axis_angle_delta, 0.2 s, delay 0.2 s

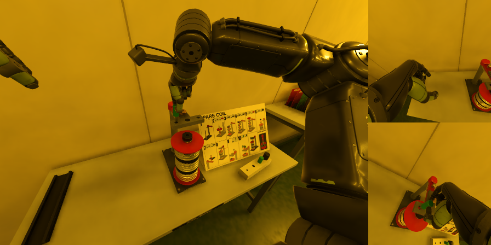R 447 -159 393, -1 0 -100, 98 -17 -1, 7, tips 17 31 106, 18 61 108, 6 45 63, -10 43 56, -22 42 51. L 360 101 549, 22 -30 -93, -90 -42 -8, 29, tips 15 -16 125, 15 -77 125, 6 -43 74, -10 -41 66, -21 -39 60. Base. Head -23 34. Camera 103 -36 586, 76 -33 -56, -40 -92 0

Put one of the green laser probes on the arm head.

right position: 0.1 0.0 -1.1; gripper: 0.0; thumb: 0.0 0.6 -0.3; index: 0.2 -0.9 -0.4; middle: 0.0 -0.1 0.0; ring: 0.0 -0.1 0.0; little: 0.0 0.0 0.0
left position: 0.0 0.0 0.0; rotation: 0.95 -0.32 -0.02 0.1; gripper: 2.9; thumb: 0.0 0.0 0.0; index: 0.0 0.0 0.0; middle: 0.0 0.0 0.0; ring: 0.0 0.0 0.0; little: 0.0 0.0 -0.1
base: 0.0 0.0 0.0
